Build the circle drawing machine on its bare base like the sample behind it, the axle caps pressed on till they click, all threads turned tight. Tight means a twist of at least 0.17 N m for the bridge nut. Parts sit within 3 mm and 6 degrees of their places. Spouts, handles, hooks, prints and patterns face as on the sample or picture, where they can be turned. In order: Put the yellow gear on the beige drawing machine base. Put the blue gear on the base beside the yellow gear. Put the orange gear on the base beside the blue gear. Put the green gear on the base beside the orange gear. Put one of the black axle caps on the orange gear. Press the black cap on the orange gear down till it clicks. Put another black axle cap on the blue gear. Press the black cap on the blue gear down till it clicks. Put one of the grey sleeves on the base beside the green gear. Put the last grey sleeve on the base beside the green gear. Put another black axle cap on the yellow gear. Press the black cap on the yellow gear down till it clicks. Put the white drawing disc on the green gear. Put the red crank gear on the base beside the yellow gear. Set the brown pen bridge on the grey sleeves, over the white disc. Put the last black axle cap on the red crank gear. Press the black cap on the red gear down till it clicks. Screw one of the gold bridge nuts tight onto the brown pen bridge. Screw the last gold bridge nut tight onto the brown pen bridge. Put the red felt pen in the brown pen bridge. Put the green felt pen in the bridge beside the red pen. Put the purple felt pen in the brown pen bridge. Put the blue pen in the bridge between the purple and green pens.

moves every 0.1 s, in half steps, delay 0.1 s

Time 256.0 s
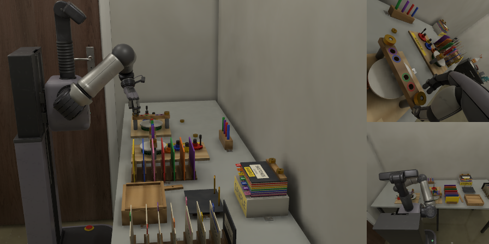C518 R443640730499600500536501407036t513515604i520564605m505564605r492534555e440568684

R500504500499502498500t499504500i500496500m500497500
R500510500i500495500m500496500
R500510500499504498500t500504500i500495500m500496500
Rt500504500i500495500m500496500
Rt500504500i500495500m500496500
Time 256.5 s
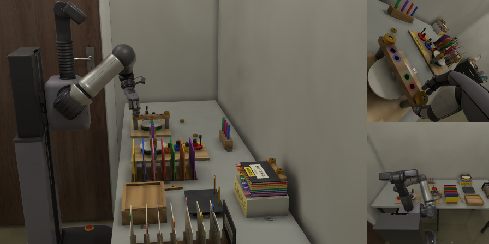C518 R444641730500600500534500406027t513519604i520559605m505560605r492534555e440569684

R498500501500504500500t500504500i500495500m500496500
Rt500504500i500495500m500496500
R500500500500504500500t500499500i500498500m500496500
Rt500500499m501500500
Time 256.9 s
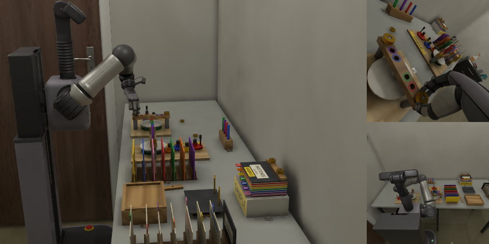C518 R444641730500600500533500406020t513522605i521554606m505556605r492534555e440569684

R500500500500506500500t501512497i499493498m500496498r500500499
R498500501500518500500t502523492i498489496m500492496r500500497
R498498501499534498500t503530488i497485494m499487494
R500498500499546498500
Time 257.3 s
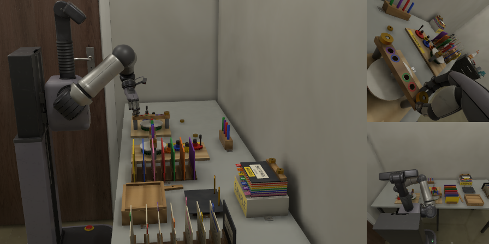C518 R444641730500600500527500404017t512524604i520553605m505555604r492534553e440569685

R498498501500552500500t505528489r500500498
R497498499500552500500t507527489r500500498
R497498499500552500500t509527489r500500498
R496498501500554500500
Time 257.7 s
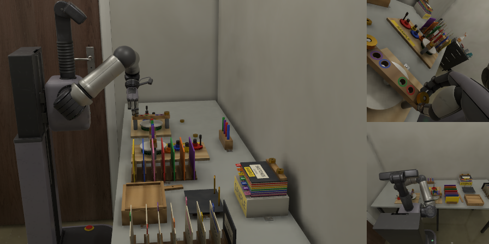C518 R444641730501600500500500400016t508525604i520552605m505555605r492534551e440571686

R493498500500554500500m500486494r500500498
R493498500500554500500
R493498500500554500500
R492498503500554500500t509528488i498488496m499485494r500501498
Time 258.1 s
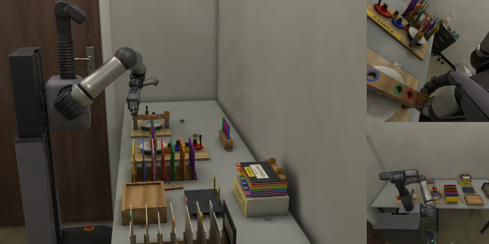C518 R445641730501600499472500404016t509525604i520551605m506556605r492534549e441572686

R494498502500552500500
R494498502500538500500
Rt512527488r500501499
hold
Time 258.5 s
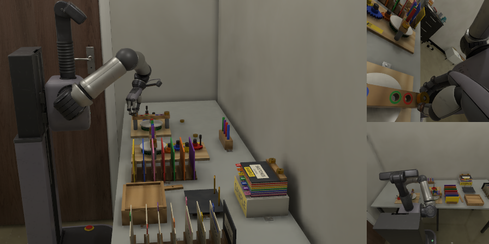C518 R444641730501600499449499414015t507525603i521551605m506556605r492535547e443573684

hold
Rt514527488m499484493r500501500
hold
Rt508515496i498493498m499492497
